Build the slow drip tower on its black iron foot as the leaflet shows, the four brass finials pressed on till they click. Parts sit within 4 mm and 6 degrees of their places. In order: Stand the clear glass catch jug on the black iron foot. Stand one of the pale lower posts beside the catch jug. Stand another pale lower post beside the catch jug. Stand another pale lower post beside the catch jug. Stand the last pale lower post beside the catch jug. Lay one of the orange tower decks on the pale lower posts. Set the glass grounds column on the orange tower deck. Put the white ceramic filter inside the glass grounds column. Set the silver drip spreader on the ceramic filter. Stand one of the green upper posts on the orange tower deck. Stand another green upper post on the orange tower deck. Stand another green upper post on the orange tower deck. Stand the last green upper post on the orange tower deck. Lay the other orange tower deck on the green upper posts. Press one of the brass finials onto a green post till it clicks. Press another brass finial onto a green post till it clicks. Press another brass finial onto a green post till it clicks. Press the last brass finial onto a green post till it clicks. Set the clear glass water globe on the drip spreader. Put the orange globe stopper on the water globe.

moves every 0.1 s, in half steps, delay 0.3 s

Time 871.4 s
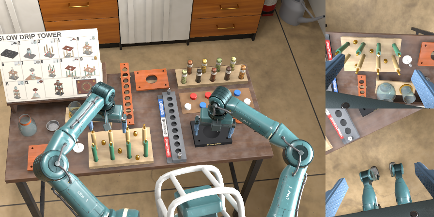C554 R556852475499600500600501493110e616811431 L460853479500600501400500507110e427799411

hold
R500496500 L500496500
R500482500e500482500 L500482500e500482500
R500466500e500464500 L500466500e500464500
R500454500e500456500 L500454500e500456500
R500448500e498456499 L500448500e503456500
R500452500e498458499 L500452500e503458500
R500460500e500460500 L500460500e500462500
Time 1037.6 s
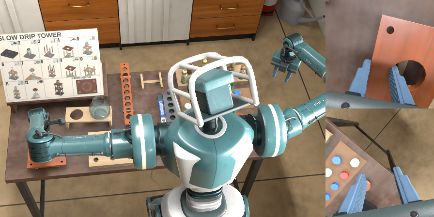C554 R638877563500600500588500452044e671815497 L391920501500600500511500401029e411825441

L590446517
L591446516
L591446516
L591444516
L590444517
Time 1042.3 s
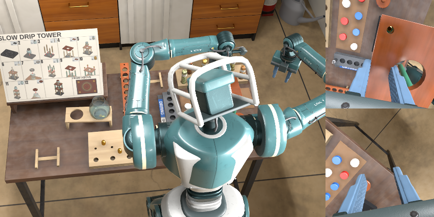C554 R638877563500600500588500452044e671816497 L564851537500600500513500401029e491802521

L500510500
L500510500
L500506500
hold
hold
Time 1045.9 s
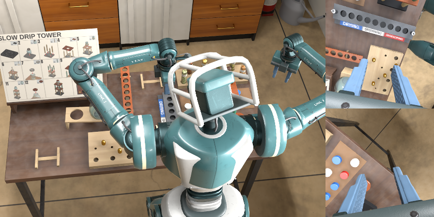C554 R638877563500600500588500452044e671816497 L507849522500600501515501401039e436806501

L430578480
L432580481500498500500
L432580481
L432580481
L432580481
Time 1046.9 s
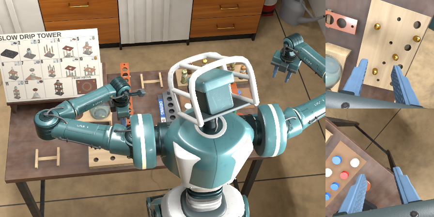C554 R638877563500600500588500452044e671816497 L468890512501600500517500402039e413825464

L444566485
L458548489500498500500
L475528494
L490512497
hold
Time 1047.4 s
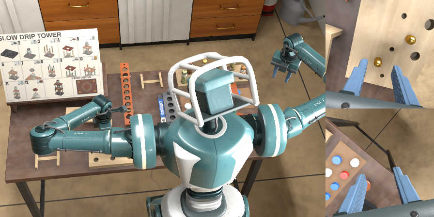C554 R638877563500600500588500452044e671816497 L451910507500600500518500402039e411827450

L500500500
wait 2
L497510500
L496522502
L496532502
L499538502
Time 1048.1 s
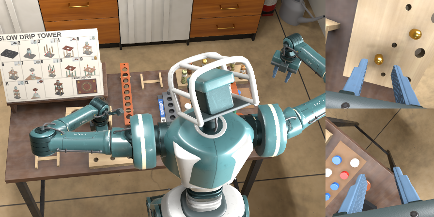C554 R638877563500600500588500452044e671816497 L449913507500600500519500402039e411827449

L500534500
L500524500
L500514500
hold
hold
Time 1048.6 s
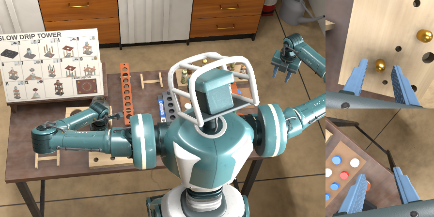C554 R638877563500600500588500452044e671816497 L448921507500600500519500402039e412829452

hold
L500500500500500500460
hold
hold
hold
hold
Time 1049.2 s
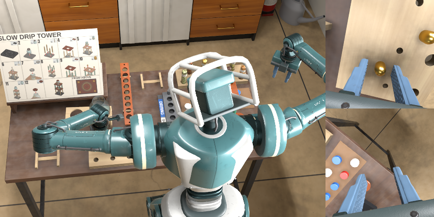C554 R638877563500600500588500452044e671816497 L448923507500600500519500402030e412830453

hold
L500492500
L500480500
L500460500
L502436501
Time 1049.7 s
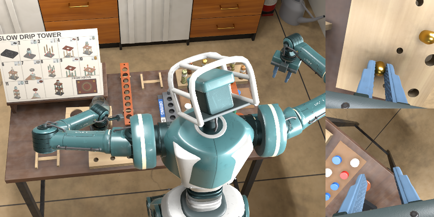C554 R638877563500600500588500452044e671816497 L448922507500600500519500402016e412830452

L521426506
L554430515
L576440522e502498554
L584446525e507498573
L584446525e513498580
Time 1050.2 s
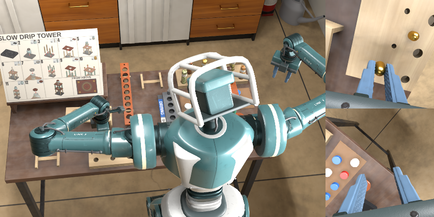C554 R638876563500600500588500452044e671816497 L454906508500600501519500402016e411827451

L585448524e519492587
Re500494500 L586448525e526492592
L586448525e534490594
L586448525498500499500
L586448525
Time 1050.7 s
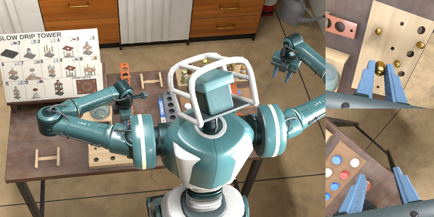C554 R638877563500600500588500452044e671815497 L478890515500600501519501402016e416825473

L586448525
L585446527
L585446527
L586448525
L586448525
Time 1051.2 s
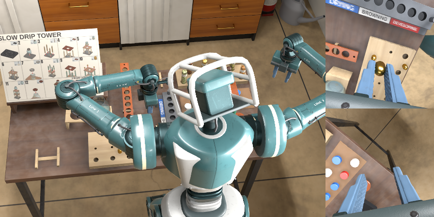C554 R638877563500600500588500452044e671815497 L502876522500600500519500402016e431820498

L586448525
L585448527
L585446527e583462540
L582448524e577462531
L574454521
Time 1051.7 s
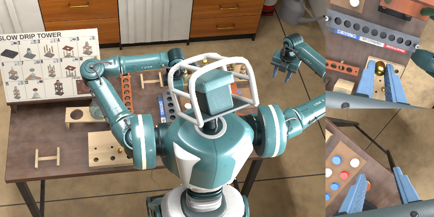C554 R638877563500600500588500452044e671815497 L526861529500600500519500402016e453812514

L560464517
L539476512
L520488507
L508496503
hold
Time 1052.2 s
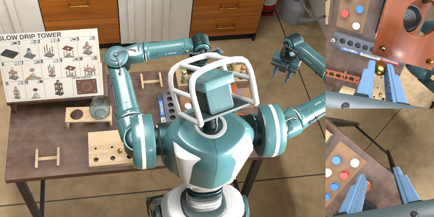C554 R638877563500600500588500452044e671815497 L544849534500600500519500402016e471805520

hold
L509502502
L518504503
L519508502
L512512501
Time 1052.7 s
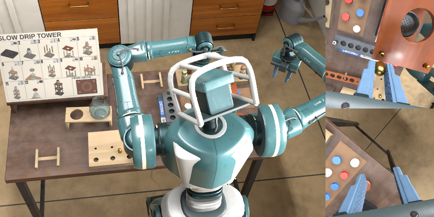C554 R638877563500600500588500452044e671815497 L546849534500600500519500402016e473804520

L504508501
hold
hold
L500504500
L500508500
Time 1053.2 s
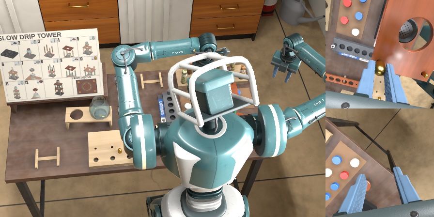C554 R638877563500600500588500452044e671815497 L549851534500600500519500402016e475805521

L500512500
L500512500
L500512500
L500512500
hold
hold
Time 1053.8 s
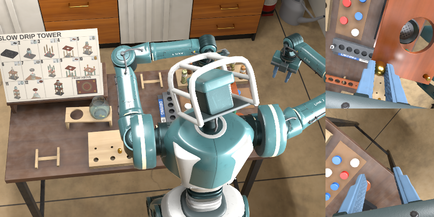C554 R638877563500600500588500452044e671815497 L549854534500600500519500402016e475807521

L500506500
L500512500
L500518500
L500522500
L500518500499500502500
hold
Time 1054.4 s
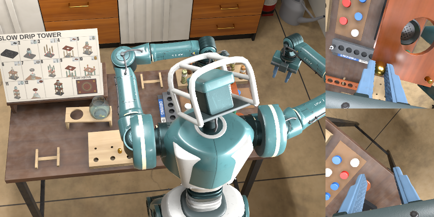C554 R638876563500600500588500452044e671815497 L549855534500600501519501402016e475807521

hold
L498512499
L498504499
L500498500
L500492500
L500490500
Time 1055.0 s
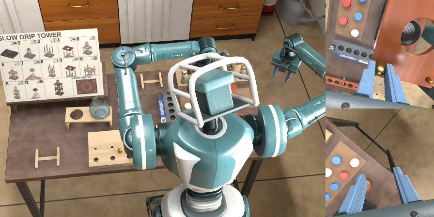C554 R638877563500600500588500452044e671815497 L549855534500600501519501402016e475807521

hold
hold
hold
L500504500
L500508500500500500517
hold
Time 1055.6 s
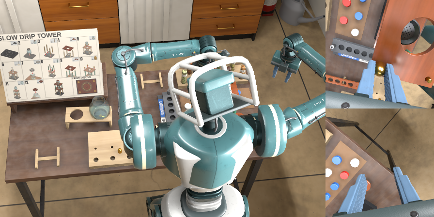C554 R638877564500600500588500452044e671815497 L549854534500600500519500402016e475807521

hold
hold
hold
hold
L500488500
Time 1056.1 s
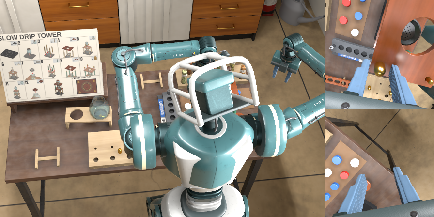C554 R638877563500600500588500452044e671815497 L549855534500600500519501402033e475807521

L500474500
L500450500500504500500
L498434499501508498507
L489446492501514496500
L478474483500520493500
L463516472500524493500
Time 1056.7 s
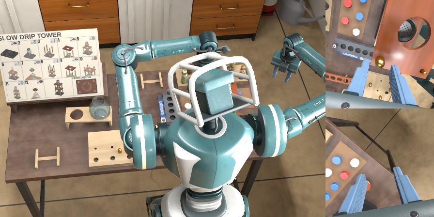C554 R638877563500600500588500452044e671815497 L549845534500600501516501401037e476802520

L449552464500526493500
L443568459500526493500
L443572457498526493500
L441572455498526493500
L441570455499526492500
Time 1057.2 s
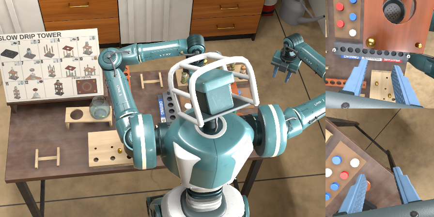C554 R638877563500600500588500452044e671815497 L539849528507600501496501400040e464806518

L441570455498526493500
L441570455498526493500e433544447
L443570457498526493500e435536441
L441570455498526493500
L441570455498526493500
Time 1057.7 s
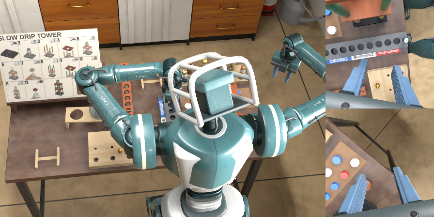C554 R638877563500600500588500452044e671815497 L523869516513599496471500404040e443821509

L441570455495526494500
L441570455495526494500
L442570454496528495500
L442570454496528495500
L443568457496526495500
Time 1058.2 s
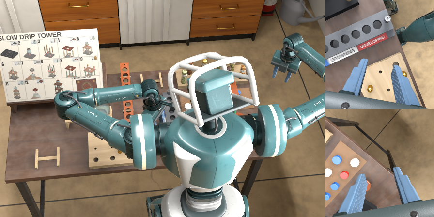C554 R638877563500600500588500452044e671815497 L506889503518598489448500415040e425832490

L445562461495524496500
L451554465495520496500
L466538475497514498500
L479524484498510499500
hold
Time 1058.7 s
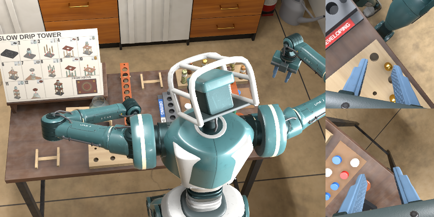C554 R638877563500600500588500452044e671815497 L490907492520596480428500430040e416836469

L497502498
hold
L500500500
L502502501
L500512500
L499522502
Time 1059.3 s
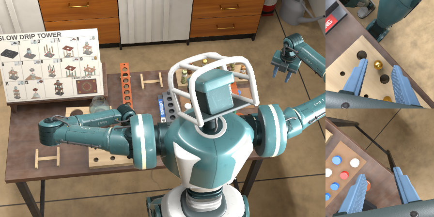C554 R638877563500600500588500452044e671815497 L486912489519596478424500435040e414836464

L500532503
L500538503
L500534500
L498526499
L500514500
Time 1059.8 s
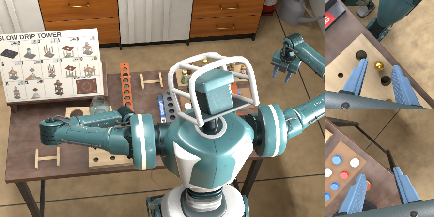C554 R638877563500600500588500452044e671815497 L486917489519596478424500435040e415838465

hold
L500500500
hold
L500500500500500500460
hold
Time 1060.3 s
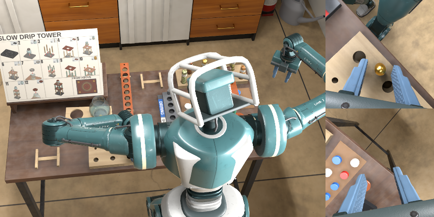C554 R638877563500600500588500452044e671815497 L486922489519596478424500435040e416840466

hold
hold
hold
hold
L500498500
L500486500
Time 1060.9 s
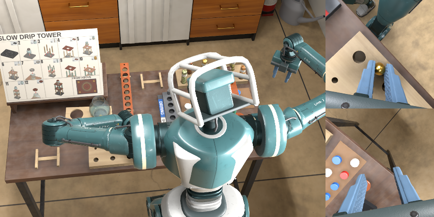C554 R638877563500600500588500452044e671815497 L486922489519596478424500435016e416840466

L503470502e496482502
L518450506500498500500
L537430511
L554422515499496502500
L564420521497494500500
L569418522498494499500
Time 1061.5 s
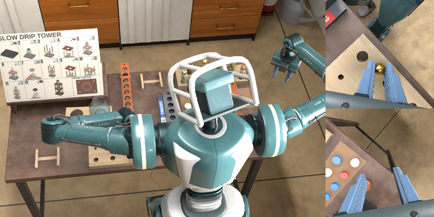C554 R638877563500600500588500452044e671815497 L489914490520596478425500434016e416837469

L569418522501494498500
L567418521500494500500
L567418521498494499500e545470579
L569418522498494499500
L569418522500494500500
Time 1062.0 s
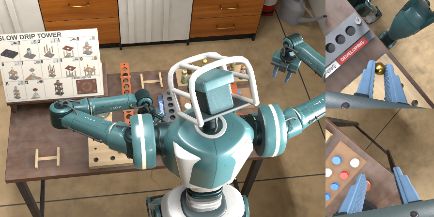C554 R638877563500600500588500452044e671815497 L507891495520596479429500430016e425834489

L569418522500494500500
L569420522501494498500
L569420522500494497500
L568418523498494499500
L569418522500494500500e571444539
